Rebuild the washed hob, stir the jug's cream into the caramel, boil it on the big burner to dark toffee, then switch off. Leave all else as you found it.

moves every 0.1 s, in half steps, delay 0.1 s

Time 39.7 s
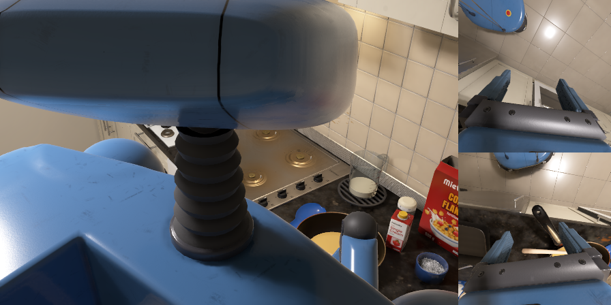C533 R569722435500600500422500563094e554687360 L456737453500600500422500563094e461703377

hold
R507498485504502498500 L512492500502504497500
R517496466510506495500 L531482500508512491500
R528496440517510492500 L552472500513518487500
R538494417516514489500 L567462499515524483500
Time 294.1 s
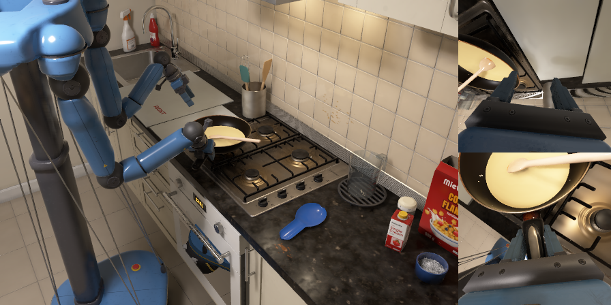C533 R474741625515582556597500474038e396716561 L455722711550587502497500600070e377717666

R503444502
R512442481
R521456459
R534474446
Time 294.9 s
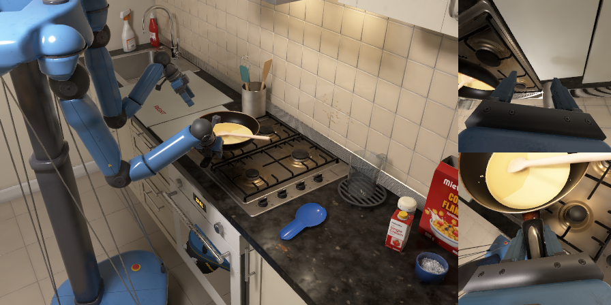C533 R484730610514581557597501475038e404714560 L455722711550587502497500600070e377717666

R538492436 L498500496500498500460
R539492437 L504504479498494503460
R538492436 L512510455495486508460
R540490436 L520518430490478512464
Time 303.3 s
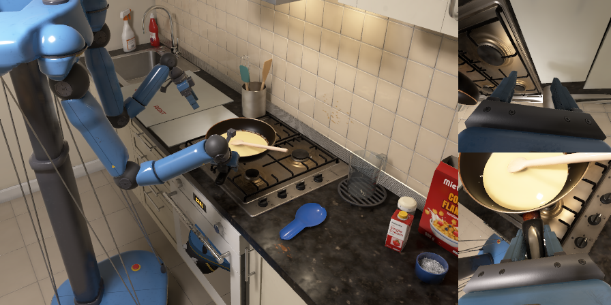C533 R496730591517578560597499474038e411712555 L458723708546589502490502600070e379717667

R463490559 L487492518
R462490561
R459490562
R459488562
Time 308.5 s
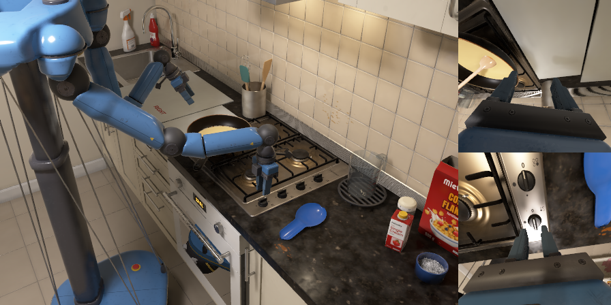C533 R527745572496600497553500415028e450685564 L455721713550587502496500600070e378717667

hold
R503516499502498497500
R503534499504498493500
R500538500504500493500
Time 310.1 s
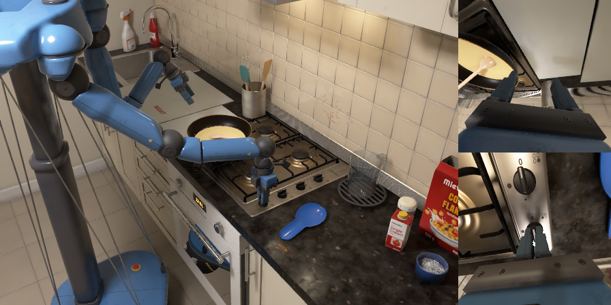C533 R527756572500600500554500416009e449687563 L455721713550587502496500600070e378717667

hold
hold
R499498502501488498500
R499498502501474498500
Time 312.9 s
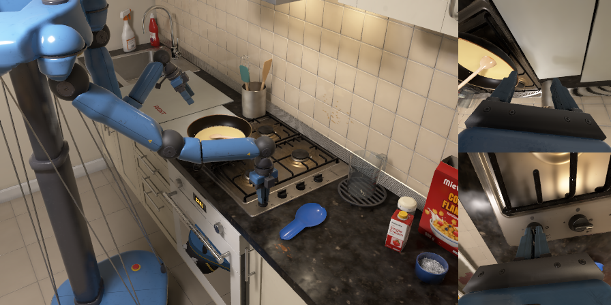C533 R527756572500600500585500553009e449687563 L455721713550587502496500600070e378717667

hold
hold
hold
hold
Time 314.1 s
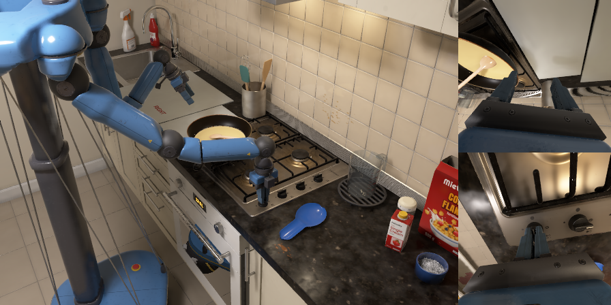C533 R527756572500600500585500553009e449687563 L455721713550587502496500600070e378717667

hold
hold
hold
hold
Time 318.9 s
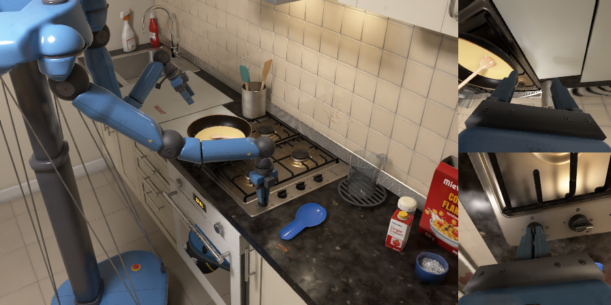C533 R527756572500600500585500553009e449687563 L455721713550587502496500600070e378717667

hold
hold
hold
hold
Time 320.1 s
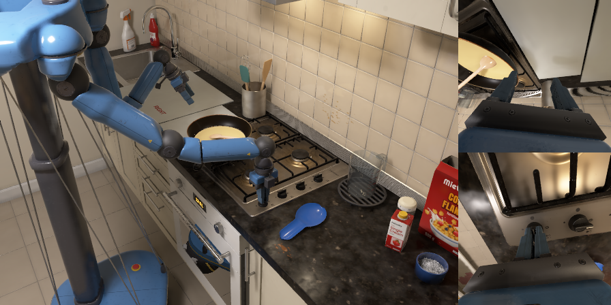C533 R527756572500600500585500553009e449687563 L455721713550587502496500600070e378717667

hold
hold
hold
hold
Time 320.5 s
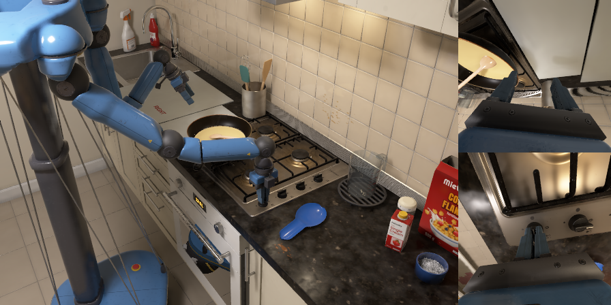C533 R527756572500600500585500553009e449687563 L455721713550587502496500600070e378717667

hold
hold
hold
hold
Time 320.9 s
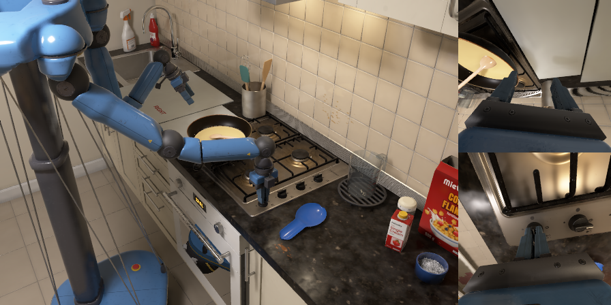C533 R527756572500600500585500553009e449687563 L455721713550587502496500600070e378717667

hold
hold
hold
hold
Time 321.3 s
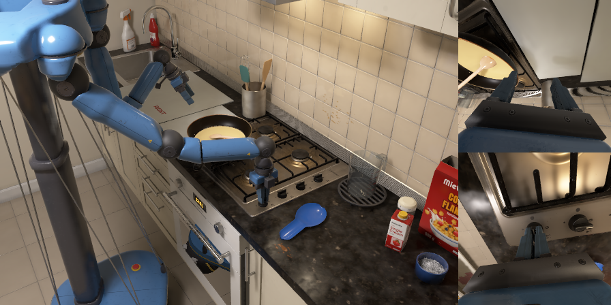C533 R527756572500600500585500553009e449687563 L455721713550587502496500600070e378717667

hold
hold
hold
hold
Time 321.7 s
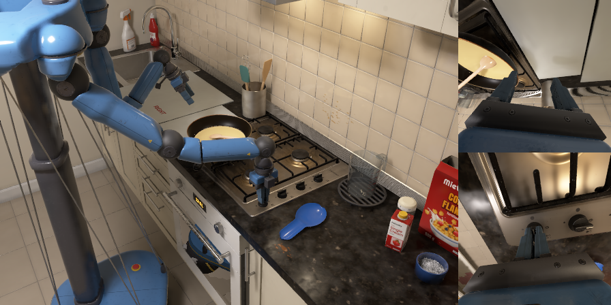C533 R527756572500600500585500553009e449687563 L455721713550587502496500600070e378717667

hold
hold
hold
hold
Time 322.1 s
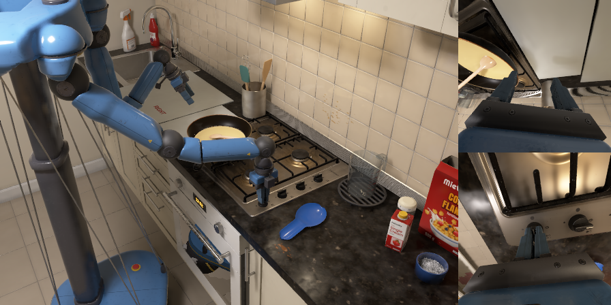C533 R527756572500600500585500553009e449687563 L455721713550587502496500600070e378717667

hold
hold
hold
hold
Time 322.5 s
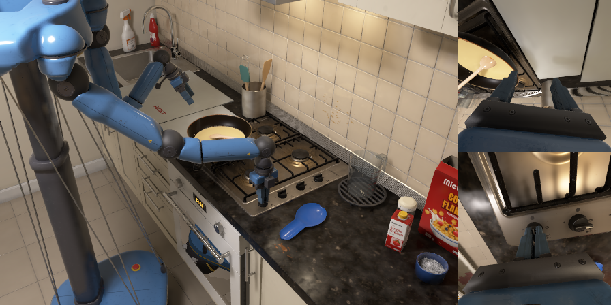C533 R527756572500600500585500553009e449687563 L455721713550587502496500600070e378717667

hold
hold
hold
hold
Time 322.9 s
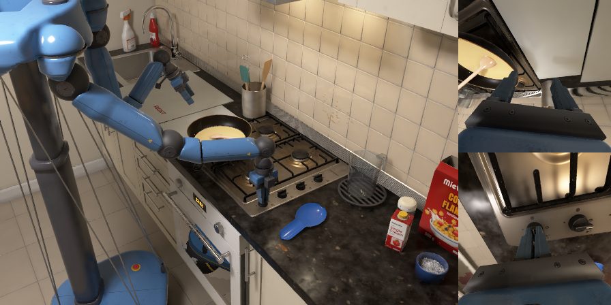C533 R527756572500600500585500553009e449687563 L455721713550587502496500600070e378717667

hold
hold
hold
hold
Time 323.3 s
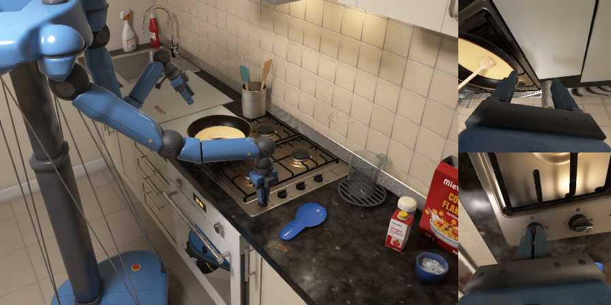C533 R527756572500600500585500553009e449687563 L455721713550587502496500600070e378717667

hold
hold
hold
hold
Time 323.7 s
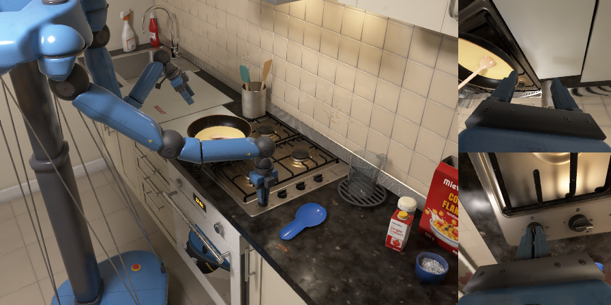C533 R527756572500600500585500553009e449687563 L455721713550587502496500600070e378717667

hold
hold
hold
hold
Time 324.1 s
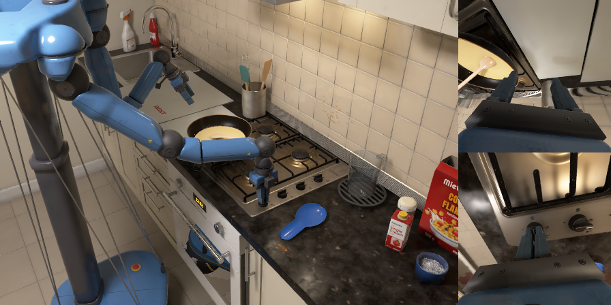C533 R527756572500600500585500553009e449687563 L455721713550587502496500600070e378717667

hold
hold
hold
hold
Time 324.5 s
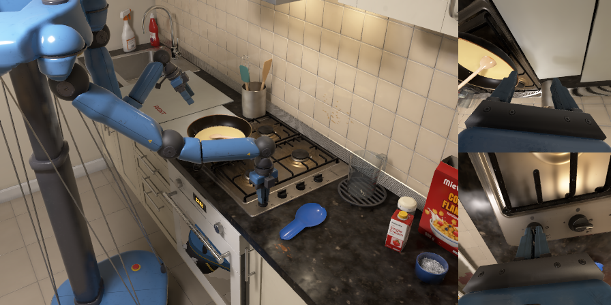C533 R527756572500600500585500553009e449687563 L455721713550587502496500600070e378717667

hold
hold
hold
hold
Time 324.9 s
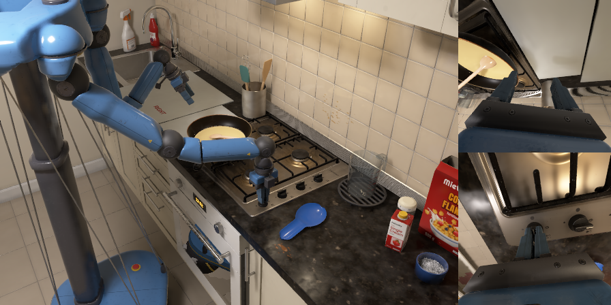C533 R527756572500600500585500553009e449687563 L455721713550587502496500600070e378717667

hold
hold
hold
hold
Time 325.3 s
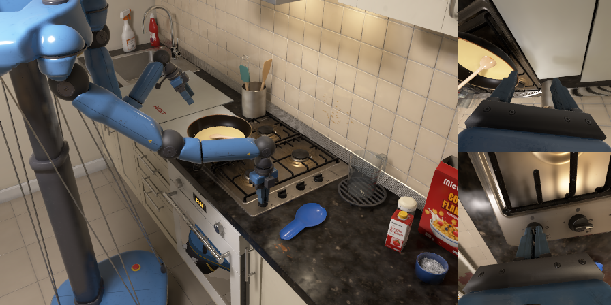C533 R527756572500600500585500553009e449687563 L455721713550587502496500600070e378717667

hold
hold
hold
hold
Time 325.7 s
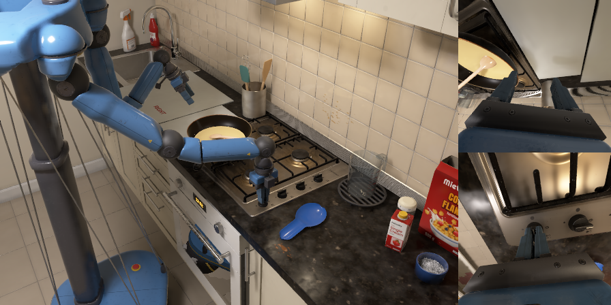C533 R527756572500600500585500553009e449687563 L455721713550587502496500600070e378717667

hold
hold
hold
hold
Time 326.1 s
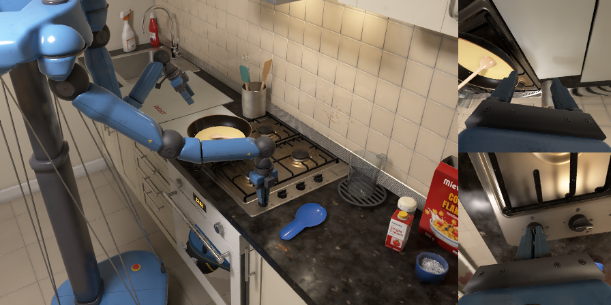C533 R527756572500600500585500553009e449687563 L455721713550587502496500600070e378717667

hold
hold
hold
hold
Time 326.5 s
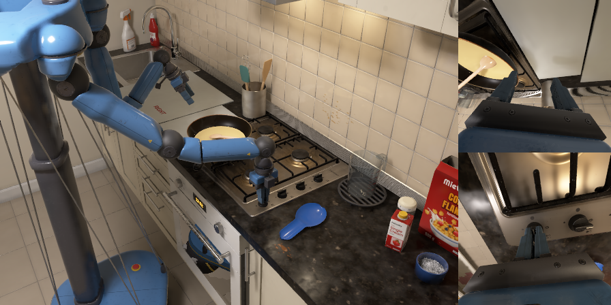C533 R527756572500600500585500553009e449687563 L455721713550587502496500600070e378717667

hold
hold
hold
hold
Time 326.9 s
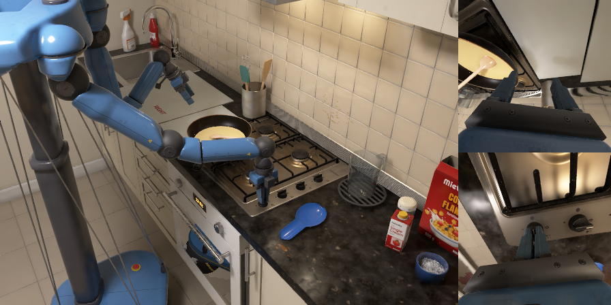C533 R527756572500600500585500553009e449687563 L455721713550587502496500600070e378717667

hold
hold
hold
hold
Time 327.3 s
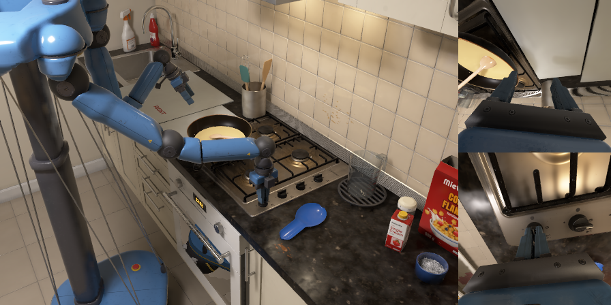C533 R527756572500600500585500553009e449687563 L455721713550587502496500600070e378717667

hold
hold
hold
hold
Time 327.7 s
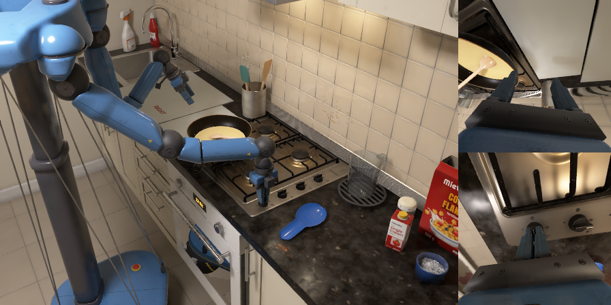C533 R527756572500600500585500553009e449687563 L455721713550587502496500600070e378717667

hold
hold
hold
hold
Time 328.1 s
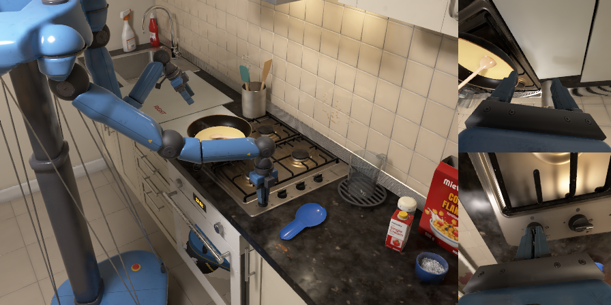C533 R527756572500600500585500553009e449687563 L455721713550587502496500600070e378717667

hold
hold
hold
hold
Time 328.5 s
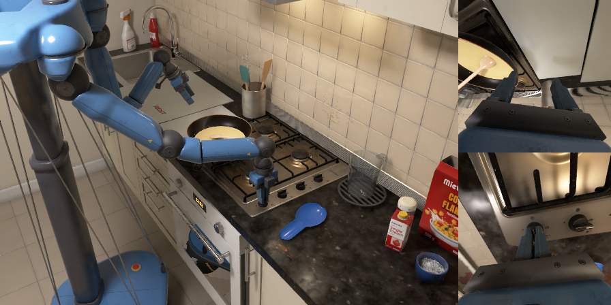C533 R527756572500600500585500553009e449687563 L455721713550587502496500600070e378717667

hold
hold
hold
hold
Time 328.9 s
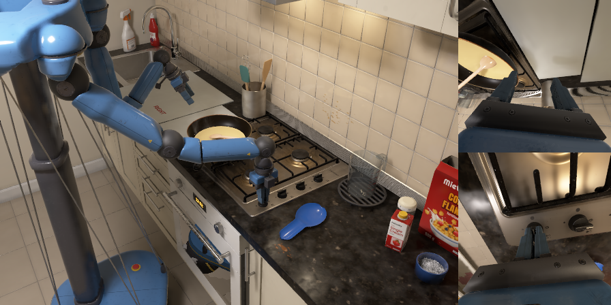C533 R527756572500600500585500553009e449687563 L455721713550587502496500600070e378717667

hold
hold
hold
hold
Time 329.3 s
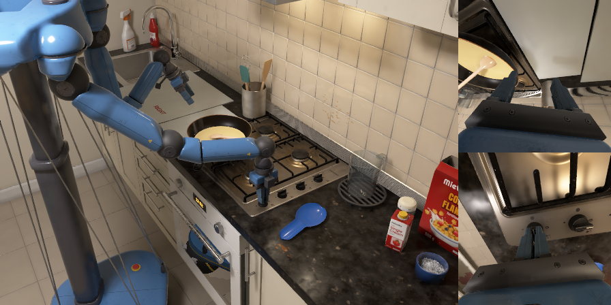C533 R527756572500600500585500553009e449687563 L455721713550587502496500600070e378717667

hold
hold
hold
hold
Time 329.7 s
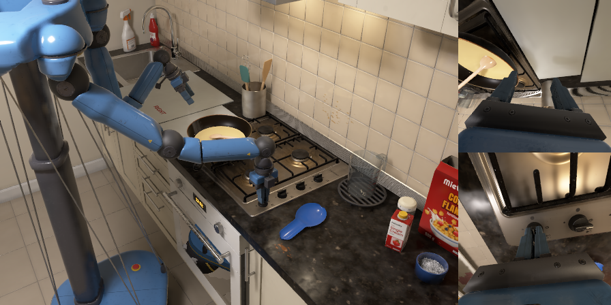C533 R527756572500600500585500553009e449687563 L455721713550587502496500600070e378717667

hold
hold
hold
hold
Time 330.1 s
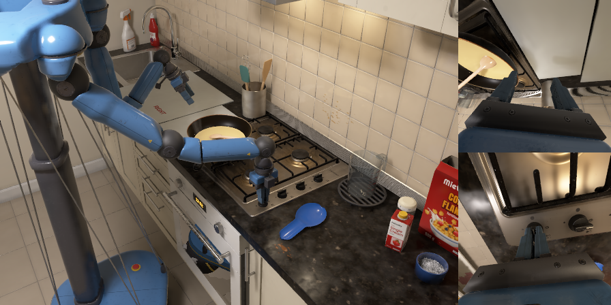C533 R527756572500600500585500553009e449687563 L455721713550587502496500600070e378717667

hold
hold
hold
hold
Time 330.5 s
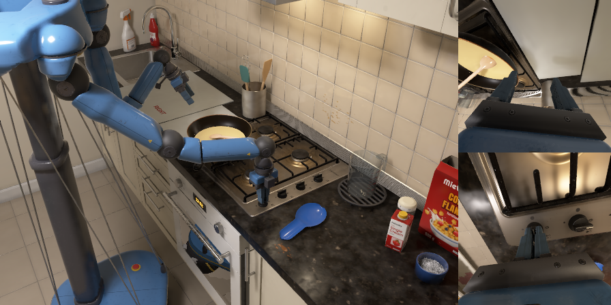C533 R527756572500600500585500553009e449687563 L455721713550587502496500600070e378717667

hold
hold
hold
hold
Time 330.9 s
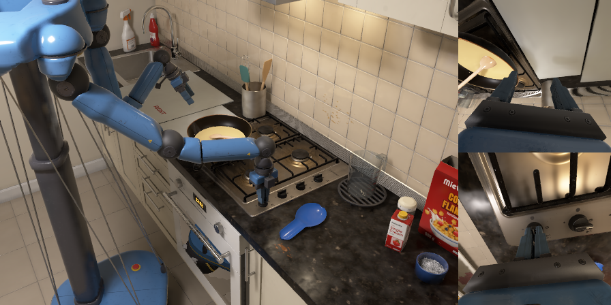C533 R527756572500600500585500553009e449687563 L455721713550587502496500600070e378717667

hold
hold
hold
hold
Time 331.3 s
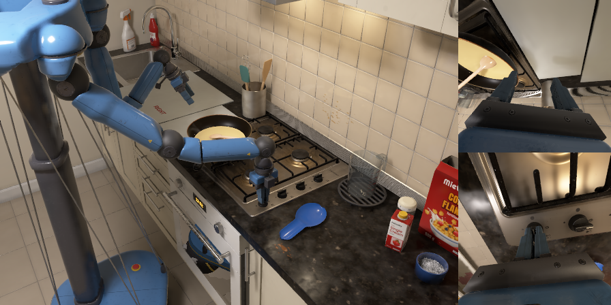C533 R527756572500600500585500553009e449687563 L455721713550587502496500600070e378717667

hold
hold
hold
hold
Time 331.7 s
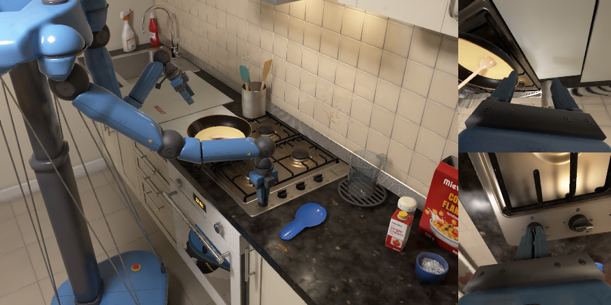C533 R527756572500600500585500553009e449687563 L455721713550587502496500600070e378717667

hold
hold
hold
hold
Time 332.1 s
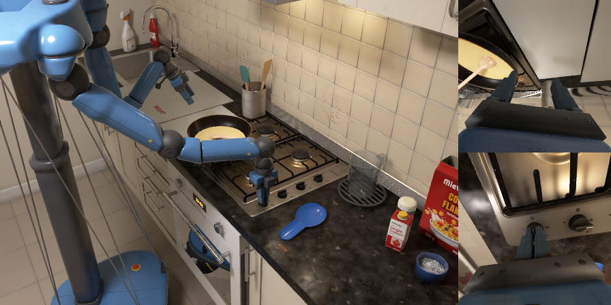C533 R527756572500600500585500553009e449687563 L455721713550587502496500600070e378717667

hold
hold
hold
hold
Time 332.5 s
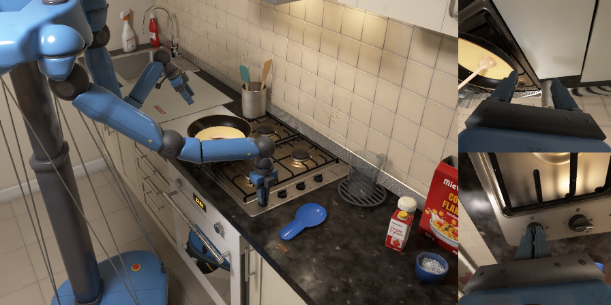C533 R527756572500600500585500553009e449687563 L455721713550587502496500600070e378717667

hold
hold
hold
hold
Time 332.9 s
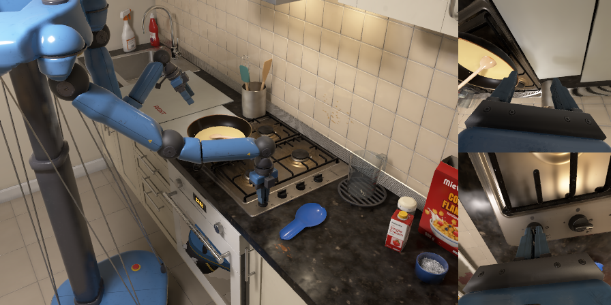C533 R527756572500600500585500553009e449687563 L455721713550587502496500600070e378717667

hold
hold
hold
hold
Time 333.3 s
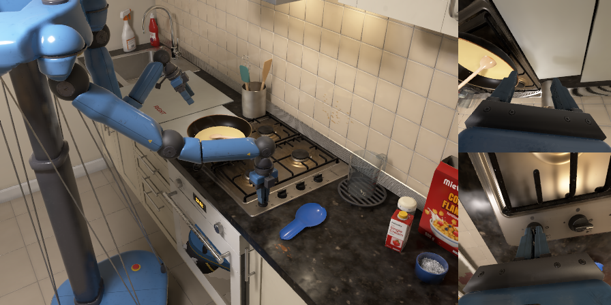C533 R527756572500600500585500553009e449687563 L455721713550587502496500600070e378717667

hold
hold
hold
hold
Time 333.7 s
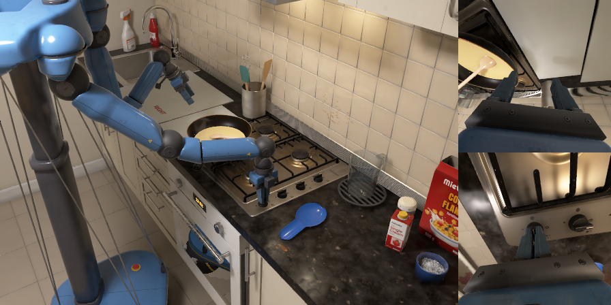C533 R527756572500600500585500553009e449687563 L455721713550587502496500600070e378717667

hold
hold
hold
hold
